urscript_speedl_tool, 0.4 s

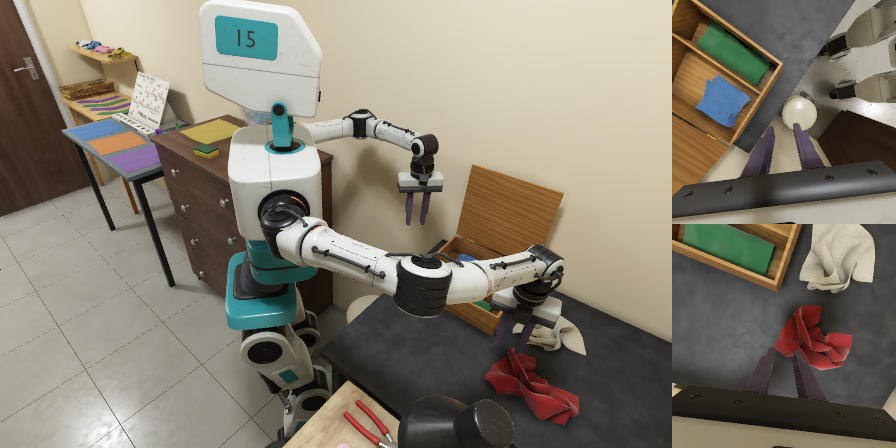R 408 756 574, 0 100 1, 87 0 -50, 33. L 256 700 1013, 1 100 1, -100 1 -1, 35. Base. Camera 883, 0 58 82, 100 0 0

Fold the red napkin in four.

speedl(in_tool([-0.036, 0.004, 0.020, 0.00, -0.02, 0.17]), a=5) # right
rq_move(189) # right
speedl(in_tool([-0.010, 0.018, 0.000, -0.03, 0.01, 0.14]), a=5) # left
rq_move(186) # left
set_base([0.000, 0.000, 0.000])
